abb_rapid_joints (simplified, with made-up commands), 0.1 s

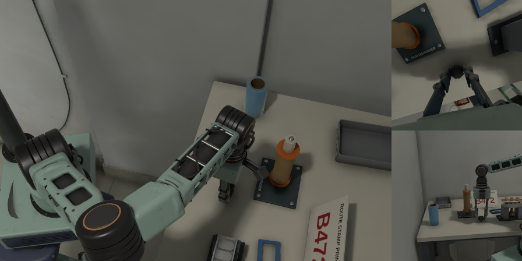R joints -115 -61 -92 119 -65 75 -101, 438 -32 39, 0 0 -100, -48 -87 0, 36. Torso joints 295. Base. Camera 294 -576 1116, 7 56 -83, 99 -12 -1
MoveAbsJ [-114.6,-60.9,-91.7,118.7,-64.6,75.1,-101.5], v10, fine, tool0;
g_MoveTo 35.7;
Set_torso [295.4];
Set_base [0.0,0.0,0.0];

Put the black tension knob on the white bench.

MoveAbsJ [-115.0,-61.5,-92.6,119.0,-65.5,74.5,-101.1], v80, fine, tool0;
g_MoveTo 26.5;
Set_base [0.1,0.1,0.0];
